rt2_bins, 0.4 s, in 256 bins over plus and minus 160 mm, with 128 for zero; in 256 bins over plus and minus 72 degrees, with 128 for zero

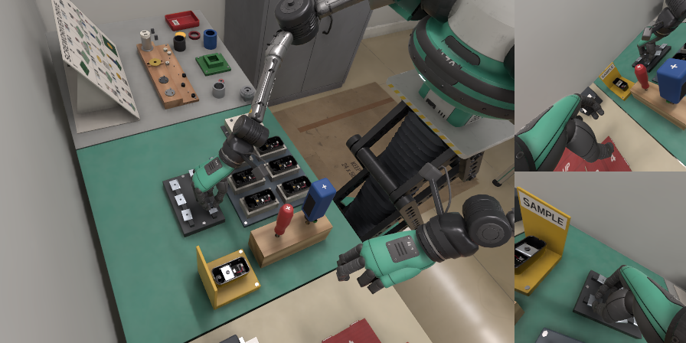R 603 -72 833, 1 15 -99, 100 -8 0, 0, tips 15 36 124, 16 55 126, 6 44 66, -10 40 58, -21 40 53. L 440 247 998, -1 -3 -100, -97 26 0, 54, tips 15 -12 124, 23 -81 125, 6 -81 126, -10 -40 66, -21 -40 59. Base. Camera 775 337 1584, -35 -49 -80, -89 45 11

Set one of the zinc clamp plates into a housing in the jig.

0 87 138 146 130 128 128 255 128 125 129 128 132 129 128 128 129 128 129 129 128 128 128 128 128 128 128 128 128 112 128 128 128 128 128 128 128 128 128 128 128 128 128 128 128 128 128 128
